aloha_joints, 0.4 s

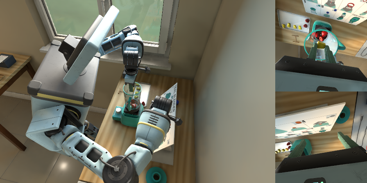R joints 128 44 -97 108 -78 90 -105, 470 -199 250, 1 1 -100, -20 -98 -1, 108. L joints 127 23 -81 118 109 -97 -98, 348 51 310, 1 1 -100, -26 -97 -1, 26. Torso joints 447. Base. Camera 337 -618 1005, 4 68 -74, 100 -5 1
[2.219, 0.403, -1.411, 2.055, 1.910, -1.692, -1.713, 0.23, 2.229, 0.763, -1.700, 1.878, -1.367, 1.562, -1.835, 0.98, 0.447, 0.000, 0.000, 0.000]

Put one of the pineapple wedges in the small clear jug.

[2.117, 0.416, -1.518, 2.126, 1.755, -1.594, -1.689, 0.21, 2.229, 0.764, -1.700, 1.879, -1.367, 1.562, -1.835, 0.98, 0.448, 0.000, 0.000, 0.000]
